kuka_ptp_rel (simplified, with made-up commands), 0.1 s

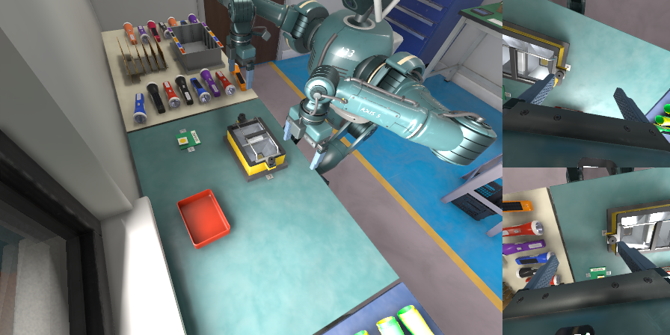R joints 111 39 -88 110 -70 98 -108, 395 -132 203, 0 0 -100, 0 100 0, 110. L joints 116 55 -98 109 109 -97 55, 413 239 193, 0 0 -100, 0 100 0, 110. Torso joints 247. Base. Camera 780 527 690, -35 -49 -80, -85 52 5

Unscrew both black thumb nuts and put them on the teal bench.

R: PTP_REL {A1 0.01, A2 0.08, A3 0.02, A4 0.07, A5 0.01, A6 -0.01, A7 0.00}
L: PTP_REL {A1 0.03, A2 -0.03, A3 0.02, A4 0.04, A5 0.02, A6 -0.02, A7 0.08}
SET_base({forward 10.1, left 15.0, turn_left -0.92})
